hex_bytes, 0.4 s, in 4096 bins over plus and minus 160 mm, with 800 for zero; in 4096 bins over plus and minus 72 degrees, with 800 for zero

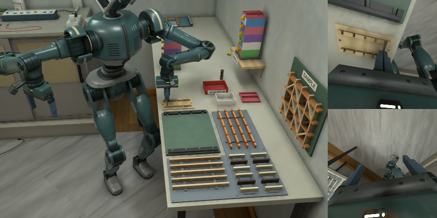R -483 714 984, 1 100 0, -86 1 50, 110. L 6 910 1358, -1 100 0, -100 -1 -7, 2. Base. Camera 960, -1 59 81, 100 1 0

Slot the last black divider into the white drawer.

8008008008008008000008073457348057DB809FFF800800800
